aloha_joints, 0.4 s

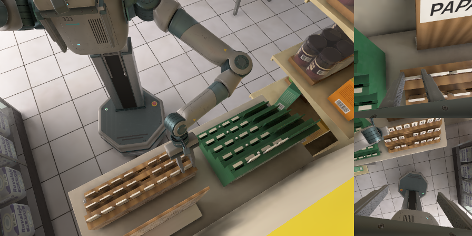R joints 133 10 -80 101 -44 96 -82, 359 53 643, 0 0 -100, 0 -100 0, 128. L joints 65 52 -80 112 47 -82 82, 646 329 166, 41 15 -90, 35 -94 0, 43. Torso joints 829. Base. Camera 867 236 1150, -42 7 -90, 14 99 1
[1.140, 0.910, -1.391, 1.946, 0.817, -1.434, 1.426, 0.33, 2.329, 0.171, -1.392, 1.764, -0.774, 1.680, -1.432, 1.00, 0.829, 0.000, 0.000, 0.000]

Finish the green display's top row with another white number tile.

[1.159, 0.916, -1.378, 1.961, 0.841, -1.457, 1.420, 0.26, 2.329, 0.171, -1.392, 1.765, -0.774, 1.680, -1.432, 1.00, 0.829, 0.000, 0.000, 0.000]
